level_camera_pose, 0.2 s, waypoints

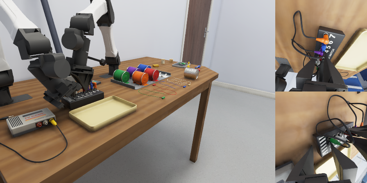R -264 287 615, 34 86 38, 56 -51 65, 53. L -215 257 692, -19 96 -20, 75 1 -66, 23. Camera 314, 1 36 93, 100 -3 0
R434572404534586538556449565053 L446564423481596480575501434023

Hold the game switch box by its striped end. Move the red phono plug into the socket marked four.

R435571404535585539556447564046 L446562423482596480575501434024
